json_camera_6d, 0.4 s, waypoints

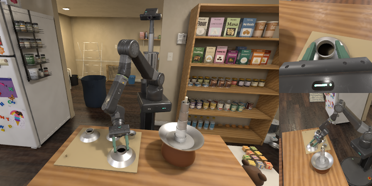R -91 282 691, 20 77 -61, -97 6 -23, 53. Base. Camera 565, 3 -94 -35
{"arm": {"position": [-0.091, 0.282, 0.691], "rotation": [0.141, -0.637, -0.758, -0.970, 0.063, -0.233], "gripper": 0.053}, "base": [0.000, 0.000, 0.000]}

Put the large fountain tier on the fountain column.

{"arm": {"position": [-0.069, 0.149, 0.643], "rotation": [0.184, -0.641, -0.746, -0.947, 0.088, -0.309], "gripper": 0.043}, "base": [0.000, 0.000, 0.000]}
